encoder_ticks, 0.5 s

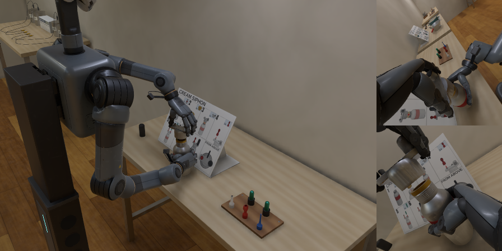R joints -19 8 -29 83 -30 15 106, 455 -21 90, 31 90 -30, 94 -33 0, 64, tips 16 5 124, 27 85 124, 6 87 124, -17 91 121. L joints 51 47 -66 99 -99 47 156, 450 -29 227, -1 0 -100, -22 97 0, 93, tips 16 10 123, 28 -97 125, 6 -102 125, -17 -93 121. Torso joints 807. Base. Camera -368 -1128 1010, 54 69 -49, 78 -62 -1
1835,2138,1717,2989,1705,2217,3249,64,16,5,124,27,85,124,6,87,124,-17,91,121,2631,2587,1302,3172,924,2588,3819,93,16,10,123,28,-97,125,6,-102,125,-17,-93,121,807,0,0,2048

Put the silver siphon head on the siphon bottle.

1835,2139,1716,2989,1705,2216,3251,49,18,33,122,26,69,123,6,78,123,-15,83,121,2641,2573,1284,3179,865,2586,3866,78,18,-12,127,30,-84,126,2,-89,125,-17,-92,121,807,0,0,2048
